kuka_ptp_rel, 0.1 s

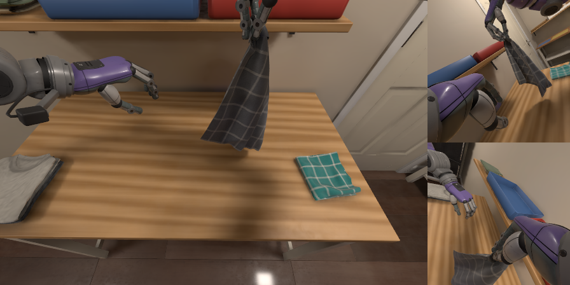R joints 114 34 -51 103 84 -94 21, 495 -62 1202, 0 0 -100, 71 70 0, 0, tips 13 39 125, 22 49 125, 5 51 126, -12 47 122. L joints 103 78 -79 125 89 -29 -2, 481 158 1062, 28 -32 -90, -60 67 -43, 33, tips 15 -23 125, 21 -71 125, 4 -71 125, -13 -71 121. Torso joints 440. Base. Head 0 52. Camera 158 0 1317, 62 0 -78, 0 -100 0

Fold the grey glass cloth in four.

; hold
